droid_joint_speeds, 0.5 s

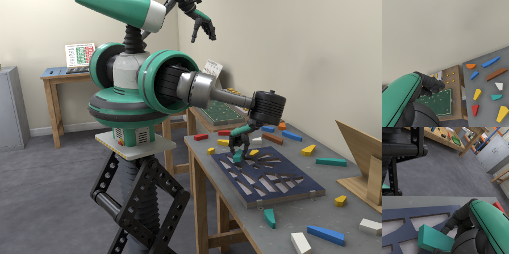R joints 69 46 -91 93 113 -63 -81, 391 -99 915, -1 2 -100, -43 90 3, 13, tips 15 26 124, 16 66 126, 6 44 68, -10 41 60, -21 40 55. L joints 100 48 -54 105 75 -108 48, 456 195 1358, 0 0 -100, -100 0 0, 96, tips 15 12 123, 21 -106 124, 4 -106 125, -13 -107 122, -28 -104 102. Torso joints 366. Base. Camera -585 -1166 1522, 54 78 -32, 81 -58 -5

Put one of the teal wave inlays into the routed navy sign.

[0.08, -0.73, -0.05, -0.73, 0.03, -0.67, -0.81, 1.00, 0.000, 0.000, 0.000, 0.000, 0.000, 0.000, 0.000, 0.000, 0.000, 0.000, 0.000, 0.000, 0.000, 0.000, 0.000, 0.01, -0.01, 0.00, 0.00, 0.00, -0.01, 0.00, 0.00, 0.000, 0.000, 0.000, 0.000, 0.000, 0.000, 0.000, 0.000, 0.000, 0.000, 0.000, 0.000, 0.000, 0.000, 0.000, -0.002, 0.000, 0.000, 0.000]
